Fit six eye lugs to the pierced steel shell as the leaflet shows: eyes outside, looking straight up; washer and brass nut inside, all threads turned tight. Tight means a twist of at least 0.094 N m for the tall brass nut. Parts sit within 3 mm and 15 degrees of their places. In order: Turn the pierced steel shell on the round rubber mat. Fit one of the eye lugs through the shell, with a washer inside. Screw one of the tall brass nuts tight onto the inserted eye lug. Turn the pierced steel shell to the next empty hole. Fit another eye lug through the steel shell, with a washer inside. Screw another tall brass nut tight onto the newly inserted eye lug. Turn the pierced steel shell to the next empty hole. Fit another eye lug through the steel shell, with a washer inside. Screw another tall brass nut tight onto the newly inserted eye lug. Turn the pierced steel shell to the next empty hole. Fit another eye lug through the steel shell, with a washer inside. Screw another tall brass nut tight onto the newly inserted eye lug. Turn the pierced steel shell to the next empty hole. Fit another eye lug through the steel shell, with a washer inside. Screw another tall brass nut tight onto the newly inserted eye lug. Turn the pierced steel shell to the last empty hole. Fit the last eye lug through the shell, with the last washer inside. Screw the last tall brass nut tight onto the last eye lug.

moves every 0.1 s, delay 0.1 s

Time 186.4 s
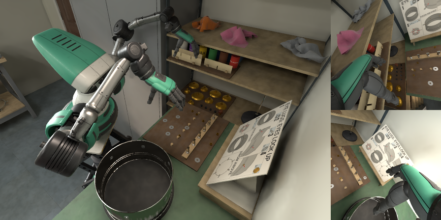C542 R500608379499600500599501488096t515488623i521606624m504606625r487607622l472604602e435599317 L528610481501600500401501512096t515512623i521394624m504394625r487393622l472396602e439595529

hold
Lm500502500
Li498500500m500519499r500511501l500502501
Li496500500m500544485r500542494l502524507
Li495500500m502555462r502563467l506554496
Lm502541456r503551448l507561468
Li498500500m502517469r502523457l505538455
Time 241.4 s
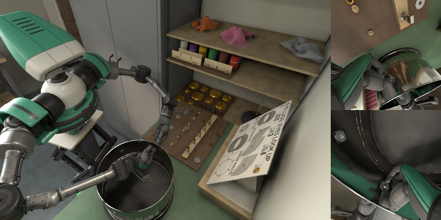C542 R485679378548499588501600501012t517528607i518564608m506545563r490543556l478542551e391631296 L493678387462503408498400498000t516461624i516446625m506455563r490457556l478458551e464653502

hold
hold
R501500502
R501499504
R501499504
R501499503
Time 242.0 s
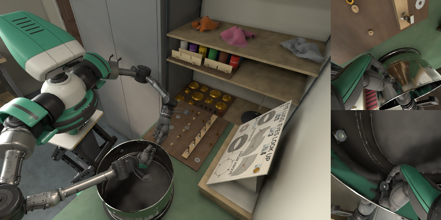C542 R486679378548499588501600501012t517528607i518564608m506545563r490543556l478542551e391631296 L493679387462503408498400498000t516461624i516446625m506455563r490457556l478458551e464653502

R501499502
hold
hold
Rt500503498i501495498 Lt501489496i502509496
Rt500501499i500498499 Lt500496499i500503499
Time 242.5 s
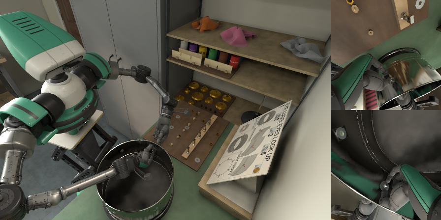C542 R486679379548499588500600501012t517528607i518564608m506545563r490543556l478542551e392631296 L493679387462503408498400498000t516461624i516446625m506455563r490457556l478458551e464653502

Rt500499500i500501500 Lt500501500i500499500
Rt500498500 Lt500502500
Rt500497500i500502500 L500500500t501502500i500499500
Rt500497500i500503500 Lt501502500i500498500
Rt499495500i499506500m500499502r500499501l500499501 Lt500505500i499494500m500500502r500501501l500501501
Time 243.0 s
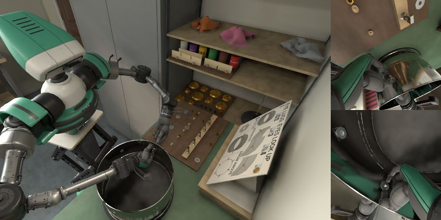C542 R486679379548499588501600501014t517526607i518565608m506545563r490543556l478542551e392630296 L493678387462503408498400498000t515463624i516444625m506455563r490457556l478458551e464653502

Rt499497500m500499505r500499502l500500503 Lt499511500i498487499r500500503
Rt500498500m500498507r500498506l500499504 Lt499511500i498485499m500501507r500501505l501502505
Rm500499507r500499504l501497504 Li500492500m500501504r500503505l501501504
Rm500500506r500497504l501498505 Lt500503500i500498501m500502505r500502506l501501506
Rr500498503l500500503 Lm500501504
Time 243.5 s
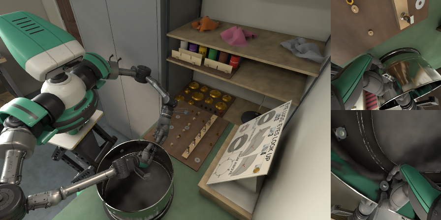C542 R486679379548499588501600501020t517522607i517571608m506543570r490541561l478540555e392630296 L493679387462503408498400498017t515475624i515429625m506456568r490458561l479460555e464653502

Rr500499503l500500503 Lm500500505r500500502l500501503
Rm500500501 L501500502r500500502l500500502
Rr500500502 L502499505
R499500498r500501501 L504499510500501500500
R498500494r500501501 L505497513500502498500
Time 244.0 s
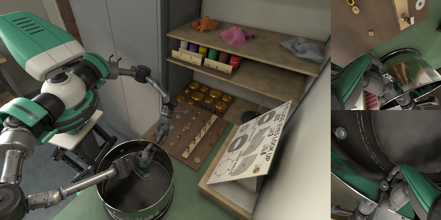C542 R486679379548499588501600501020t517522607i517571608m506544574r490539564l478539559e392630296 L494678388462503408498400498017t515476624i515430626m507457574r490460566l478461559e464653502

R496499489r500501501 L505494517500505495500
R495498485 L503490520500508492500
R493497482499499499500 L502485523500512488500
R493495480498497498500 L499480524500516484500
R494490481495493496500 L497476525499519481500
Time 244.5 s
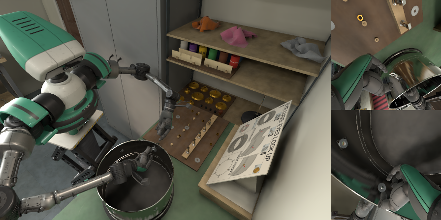C542 R484678373548499588501600500020t517522607i517571608m506544574r490540566l478539559e387631295 L495675397452508413487401498017t515475624i515430626m507457574r490460566l478461560e463651507

R496486484491490494500 L495474525499520479500
R499482489488486491500 L494473525499521479500
R500478493485483489500e506486501 L494473525500521479500
R501475495483481488500e509485502 L494473525500521479500
R501474496483480488500 L494473526499521479500
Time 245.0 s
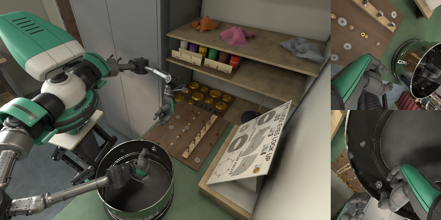C542 R482671366530510595516598485020t517522607i517571608m506544574r490540566l478539559e384628294 L491662411431529434453412510017t515476624i515430626m507457574r490460566l478461560e462643512

R502474497483480487500 L493473525499522479500
R502475497482480487500 L492473525500522479500
R505478497482480487500 L492472525500521479500
R509481497482480488500 L492472525499521479500
R513486496482481488500 L492473525499521479500
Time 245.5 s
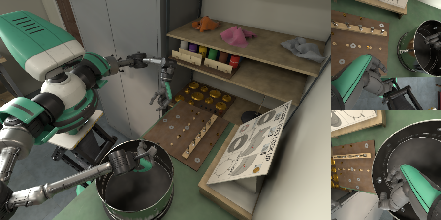C542 R482660364501537593546582467020t517522607i517571608m506544574r490540566l478539559e389621296 L487649425428557461431435533017t515475624i515430626m507457574r490460566l478461560e459636517

R517489496481482488500 L491473525499521479500
R520493496480483489500 L490473525500521479500
R522495496478485489500e523483513 L490473525500521479500
R522497496476488490500 L490474525500521480500
R522497497475490490500 L490475525499520480500
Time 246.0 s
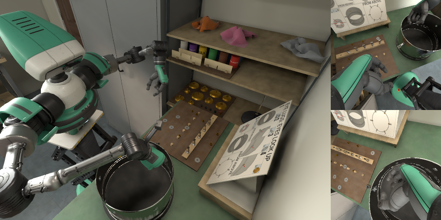C542 R490656361484568572573557462020t517522607i517571608m506544574r490540566l478539559e401615301 L483636439446583485428464560017t515475624i515430626m507457574r490460566l478461560e454630524

R522498497474491490500 L491479522499518483500
R522497497473491489500 L493483518500515486500
R521498498473491490500 L495487512500511490500
R520499498475492490500 L497491508500507493500
R518499498478493491500
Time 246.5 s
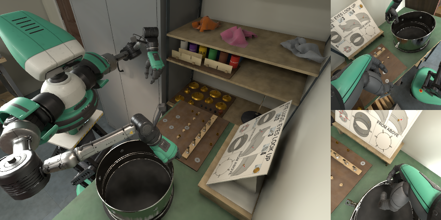C542 R502656358490595531588523458020t517522607i517571608m506544574r490540566l478539559e411607309 L480627450469595497441483579017t515475624i515430626m507457574r490460566l478461560e447626530

R514500498482494493500e509489512 L499498501
R510500499487496495500
R507500499491498496500
L500500500
hold
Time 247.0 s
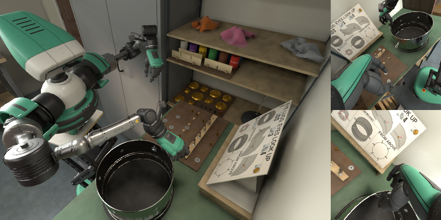C542 R509656355499600502593501463020t517522607i517571608m506544574r490540566l478539559e415603315 L480626451472596498443485581017t515475624i515430626m507457574r490460566l478461560e447626530

hold
hold
B499500504
B498502517
B496505535
B494508551
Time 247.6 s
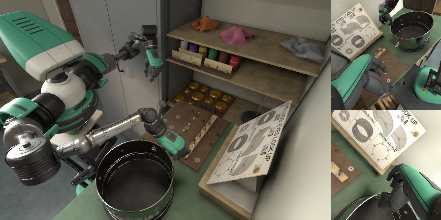C542 R510656358500600501594500465020t517522607i517571608m506544574r490540566l478539559e417603316 L479626452472596498441485580017t515475624i515430626m507457574r490460566l478461560e444626532

R500499504499500500500 B492509561
B491510566
B491510565
R499499498 B493509558
B495506545
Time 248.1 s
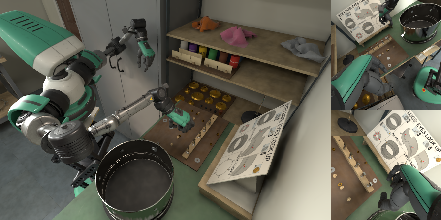C542 R518656393500600500599500485020t517522607i517571608m506544574r490540566l478539559e436603332 L467626479473596491426485566017t515475624i515430626m507457574r490460566l478461560e417626548

B497504527
B499503514
B502505517
B505510532
B508515549
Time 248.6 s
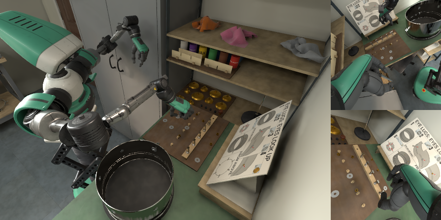C542 R519656409500600500600500495020t517522607i517571608m506544574r490540566l478539559e445603341 L460626490474596489420485557017t515475624i515430626m507457574r490460566l478461560e403626554

B510519560
R500500505 B511521566
B510521564
B509518557
B507513544
